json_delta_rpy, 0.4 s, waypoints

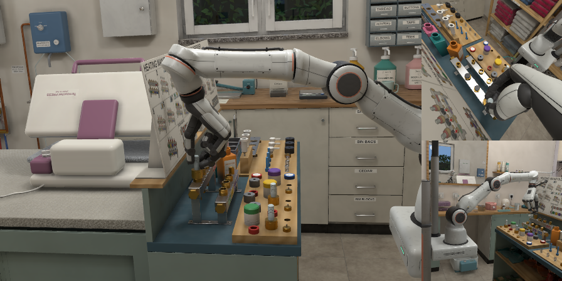R 731 36 1039, 39 -7 -92, -85 -41 -33, 9, tips 19 50 177, 33 78 177, 9 84 179, -14 61 80, -31 60 72. Base. Camera 450 1349 1435, 17 -95 -25, -98 -17 -5

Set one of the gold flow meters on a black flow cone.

{"arm": {"position": {"x": 2.4, "y": 1.2, "z": -2.2}, "rotation": {"roll": 0.4, "pitch": -0.3, "yaw": 0.2}, "grip": 0.08, "thumb": {"thumb_x": 0.0, "thumb_y": -0.8, "thumb_z": 0.0}, "index": {"index_x": 0.0, "index_y": 1.1, "index_z": 0.0}, "middle": {"middle_x": -0.1, "middle_y": 1.1, "middle_z": 0.1}, "ring": {"ring_x": -0.2, "ring_y": 0.4, "ring_z": -0.3}, "little": {"little_x": 0.9, "little_y": -0.7, "little_z": 0.3}}, "base": {"forward": 0.2, "left": -0.2, "turn_left": 0.0}}
